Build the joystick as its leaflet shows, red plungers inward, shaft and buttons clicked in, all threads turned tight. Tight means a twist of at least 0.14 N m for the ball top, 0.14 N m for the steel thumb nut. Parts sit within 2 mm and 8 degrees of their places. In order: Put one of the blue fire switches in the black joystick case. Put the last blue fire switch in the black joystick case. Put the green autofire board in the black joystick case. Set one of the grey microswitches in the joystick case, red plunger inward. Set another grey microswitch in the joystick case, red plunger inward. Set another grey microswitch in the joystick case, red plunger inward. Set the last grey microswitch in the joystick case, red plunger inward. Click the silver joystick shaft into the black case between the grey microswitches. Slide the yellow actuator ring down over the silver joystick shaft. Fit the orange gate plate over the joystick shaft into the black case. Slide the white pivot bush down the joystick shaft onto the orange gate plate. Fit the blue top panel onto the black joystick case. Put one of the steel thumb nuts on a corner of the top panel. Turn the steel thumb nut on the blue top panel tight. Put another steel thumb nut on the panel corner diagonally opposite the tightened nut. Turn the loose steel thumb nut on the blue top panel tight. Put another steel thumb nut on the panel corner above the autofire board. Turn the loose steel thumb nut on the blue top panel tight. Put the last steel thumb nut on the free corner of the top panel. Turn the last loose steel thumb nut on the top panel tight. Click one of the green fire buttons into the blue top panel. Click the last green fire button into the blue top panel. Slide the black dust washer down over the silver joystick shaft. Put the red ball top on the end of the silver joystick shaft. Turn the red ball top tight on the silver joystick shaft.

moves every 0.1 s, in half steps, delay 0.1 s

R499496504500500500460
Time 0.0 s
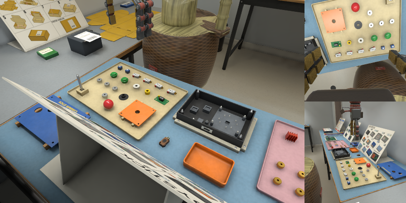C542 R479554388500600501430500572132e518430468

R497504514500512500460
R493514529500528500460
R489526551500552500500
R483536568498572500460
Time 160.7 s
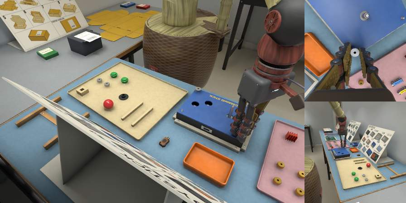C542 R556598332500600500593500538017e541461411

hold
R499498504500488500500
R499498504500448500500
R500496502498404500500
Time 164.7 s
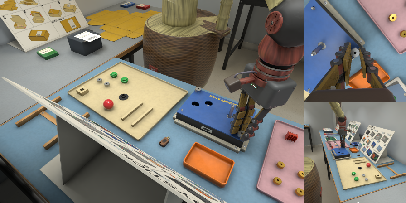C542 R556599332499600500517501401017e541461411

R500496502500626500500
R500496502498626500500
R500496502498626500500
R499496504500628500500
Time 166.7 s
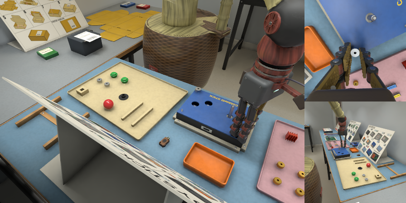C542 R556599332500600500590500544017e541461412

hold
hold
R501496502500496500510
R501496502500492500508
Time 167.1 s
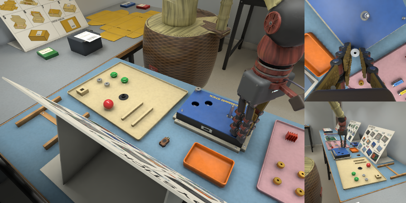C542 R556599332500600500592500539017e541461411

hold
R501496502500488500500
R499496504500450500500
R500496502498404500500
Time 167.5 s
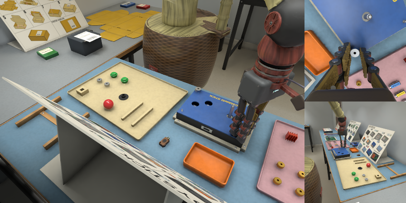C542 R556599332500600500589500546023e541461411

R499496504500378500500
R499496504500374500500
R499496504500374500500
R499496504500374500500
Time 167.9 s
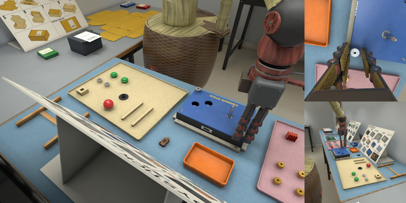C542 R556599332500600500525500597025e541461411

R499496504500372500500
R498496501500372500500
R498498501500374500500
R500496502500374500500
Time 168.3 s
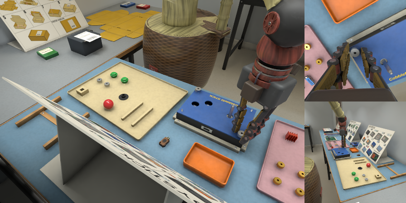C542 R556599332500600501440500580025e541461411

R499496504500374500500
R500496502498374500500
R499496504498374500500
R500496502500372500500
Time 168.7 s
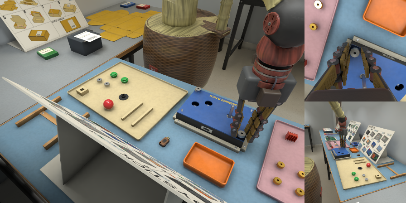C542 R556599332500600501400500493025e541461411

R500496502500372502500
R500498500500374500500
R501496502500374500500
R500496502500374500500
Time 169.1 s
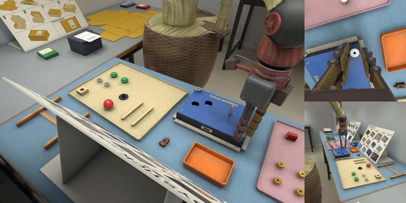C542 R556599332500600501435501424025e541461411

R501496504498372500500
R501496502498374500500
R501496502500374500500
R500496502500374502500
